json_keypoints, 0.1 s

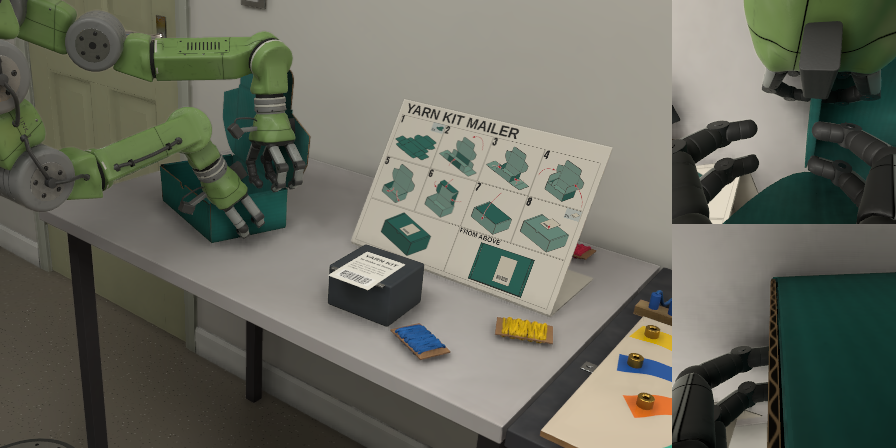R 539 -89 16, 50 4 -86, 2 100 5, 5, tips 18 -12 128, 18 9 128, -18 10 128, -18 -12 128. L 584 -119 99, -2 -20 -98, 1 98 -20, 47, tips 18 32 131, 18 -31 131, -18 -31 131, -18 31 130. Base. Camera -150 -1330 642, 54 74 -40, 82 -57 5
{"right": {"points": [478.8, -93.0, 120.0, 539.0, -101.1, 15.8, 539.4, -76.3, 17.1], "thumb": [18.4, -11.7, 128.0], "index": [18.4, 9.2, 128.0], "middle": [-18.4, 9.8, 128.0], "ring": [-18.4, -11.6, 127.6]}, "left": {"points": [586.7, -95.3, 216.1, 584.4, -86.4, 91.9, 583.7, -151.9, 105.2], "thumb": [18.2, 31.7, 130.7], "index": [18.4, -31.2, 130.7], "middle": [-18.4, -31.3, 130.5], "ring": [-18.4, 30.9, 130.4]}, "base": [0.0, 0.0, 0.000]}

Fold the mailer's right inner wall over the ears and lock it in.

{"right": {"points": [477.0, -93.4, 108.8, 536.8, -98.9, 4.5, 537.2, -79.0, 5.5], "thumb": [18.4, -3.7, 124.1], "index": [18.4, -2.8, 121.0], "middle": [-18.4, -2.2, 121.1], "ring": [-18.4, 0.4, 121.7]}, "left": {"points": [587.1, -94.0, 200.2, 585.2, -85.7, 75.9, 584.5, -151.1, 89.5], "thumb": [18.2, 31.7, 130.6], "index": [18.4, -31.0, 130.8], "middle": [-18.4, -31.1, 130.0], "ring": [-18.4, 30.9, 130.2]}}
